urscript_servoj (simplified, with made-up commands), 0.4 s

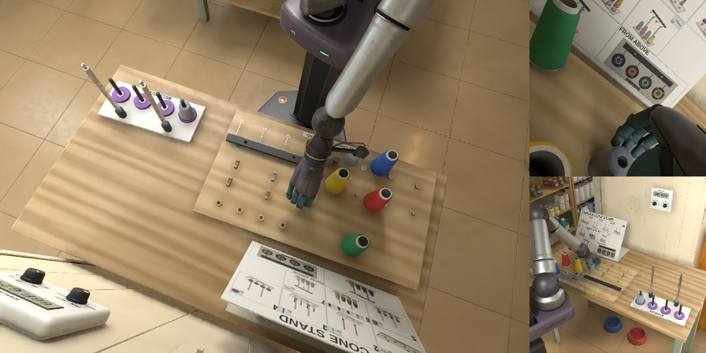R joints -65 50 -34 108 131 12 -100, 485 305 43, 0 0 -100, 93 36 0, 40, tips 15 20 124, 21 74 125, 4 75 125, -12 75 122, -28 79 110. Torso joints 755. Base. Camera 764 361 871, -27 -20 -94, -65 76 2
servoj([-1.1284, 0.8813, -0.5961, 1.8841, 2.2805, 0.2171, -1.7490])
rq_move(149)
set_thumb([0.015, 0.020, 0.124])
set_index([0.021, 0.074, 0.125])
set_middle([0.004, 0.075, 0.125])
set_ring([-0.012, 0.075, 0.122])
set_little([-0.028, 0.079, 0.110])
set_torso([0.755])
set_base([0.000, 0.000, 0.0000])

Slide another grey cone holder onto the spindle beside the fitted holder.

servoj([-1.1388, 0.8983, -0.6094, 1.8831, 2.2962, 0.2321, -1.7509])
rq_move(202)
set_thumb([0.015, 0.020, 0.125])
set_index([0.022, 0.072, 0.125])
set_middle([0.004, 0.067, 0.125])
set_ring([-0.012, 0.067, 0.122])
set_little([-0.028, 0.074, 0.110])
set_base([0.000, 0.000, 0.0003])
